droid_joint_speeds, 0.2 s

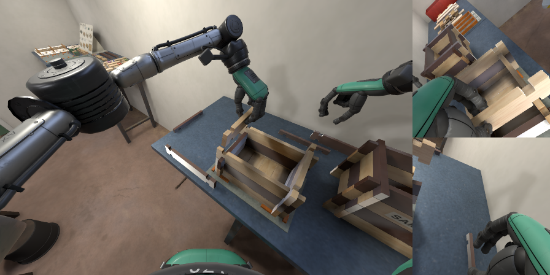R joints 128 89 -114 106 95 -62 -3, 476 -397 234, 0 1 -100, 94 33 0, 27, tips 15 26 124, 23 68 126, 6 68 125, -10 40 65, -21 39 59. L joints 98 0 -82 54 124 -89 -75, 460 -119 240, 0 1 -100, 65 76 1, 9, tips 15 -36 124, 23 -59 125, 6 -59 125, -10 -40 61, -20 -38 55. Torso joints 295. Base. Head 0 41. Camera 116 -1 503, 70 0 -71, 0 -100 0

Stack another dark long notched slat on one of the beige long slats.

[0.00, 0.01, 0.00, -0.01, 0.01, 0.00, -0.02, 0.72, 0.000, 0.000, 0.000, 0.000, 0.000, 0.000, 0.000, 0.000, 0.000, 0.000, 0.000, 0.000, 0.000, 0.000, 0.000, 0.00, -0.02, 0.00, -0.01, 0.00, 0.00, 0.00, 1.00, 0.000, 0.000, 0.000, 0.000, 0.000, 0.000, 0.000, 0.000, 0.000, 0.000, 0.000, 0.000, 0.000, 0.000, 0.000, 0.000, 0.000, 0.000, 0.00, 0.00, 0.00]
